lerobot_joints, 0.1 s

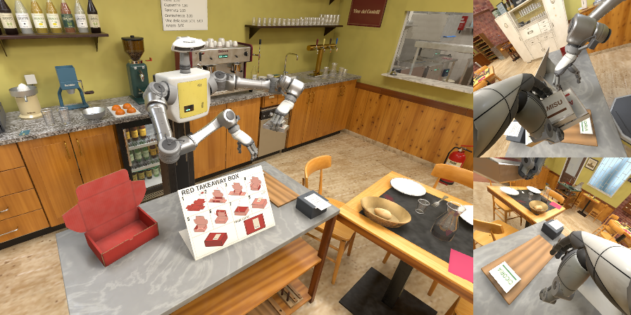R joints 54 33 -62 125 31 -91 85, 566 15 1021, -4 19 -98, 99 12 -1, 77, tips 11 5 134, 25 98 135, 7 98 135, -11 98 131. L joints 65 61 -42 102 112 -78 -18, 610 192 1154, -19 -5 -98, -26 97 0, 68, tips 12 -8 134, 25 -92 135, 6 -92 135, -11 -92 132. Torso joints 796. Base. Camera 1423 -982 1723, -60 64 -49, 72 70 3
{"right_j1.pos": 53.9, "right_j2.pos": 32.8, "right_j3.pos": -61.8, "right_j4.pos": 124.8, "right_j5.pos": 30.6, "right_j6.pos": -90.7, "right_j7.pos": 85.2, "right_grip.pos": 74, "right_thumb_x.pos": 11.1, "right_thumb_y.pos": 4.7, "right_thumb_z.pos": 133.7, "right_index_x.pos": 24.8, "right_index_y.pos": 97.7, "right_index_z.pos": 135.3, "right_middle_x.pos": 6.7, "right_middle_y.pos": 97.9, "right_middle_z.pos": 135.3, "right_ring_x.pos": -11.0, "right_ring_y.pos": 98.5, "right_ring_z.pos": 131.4, "left_j1.pos": 64.6, "left_j2.pos": 61.3, "left_j3.pos": -42.0, "left_j4.pos": 102.3, "left_j5.pos": 111.6, "left_j6.pos": -77.6, "left_j7.pos": -18.0, "left_grip.pos": 65, "left_thumb_x.pos": 11.6, "left_thumb_y.pos": -8.1, "left_thumb_z.pos": 133.9, "left_index_x.pos": 24.7, "left_index_y.pos": -91.7, "left_index_z.pos": 135.3, "left_middle_x.pos": 6.4, "left_middle_y.pos": -92.2, "left_middle_z.pos": 135.2, "left_ring_x.pos": -11.3, "left_ring_y.pos": -92.4, "left_ring_z.pos": 131.6, "t1.pos": 796.1, "forward.pos": 0.0, "left.pos": 0.0, "turn_left.pos": 0.0}

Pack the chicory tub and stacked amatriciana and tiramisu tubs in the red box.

{"right_j1.pos": 53.5, "right_j2.pos": 24.0, "right_j3.pos": -66.0, "right_j4.pos": 119.5, "right_j5.pos": 23.1, "right_j6.pos": -96.0, "right_j7.pos": 93.0, "right_grip.pos": 74, "right_thumb_x.pos": 10.5, "right_thumb_y.pos": 3.9, "right_thumb_z.pos": 133.4, "right_index_x.pos": 24.8, "right_index_y.pos": 97.4, "right_index_z.pos": 135.4, "right_middle_x.pos": 6.8, "right_middle_y.pos": 98.5, "right_middle_z.pos": 135.3, "right_ring_x.pos": -11.0, "right_ring_y.pos": 98.9, "right_ring_z.pos": 131.4, "left_j1.pos": 64.7, "left_j2.pos": 61.1, "left_j3.pos": -42.0, "left_j4.pos": 102.0, "left_j5.pos": 111.8, "left_j6.pos": -77.7, "left_j7.pos": -18.1, "left_grip.pos": 51, "left_thumb_x.pos": 10.7, "left_thumb_y.pos": -26.2, "left_thumb_z.pos": 132.8, "left_index_x.pos": 24.6, "left_index_y.pos": -81.9, "left_index_z.pos": 135.5, "left_middle_x.pos": 6.3, "left_middle_y.pos": -86.4, "left_middle_z.pos": 134.5, "left_ring_x.pos": -11.2, "left_ring_y.pos": -90.9, "left_ring_z.pos": 131.5, "t1.pos": 796.2, "forward.pos": 0.0, "left.pos": 0.0, "turn_left.pos": 0.0}
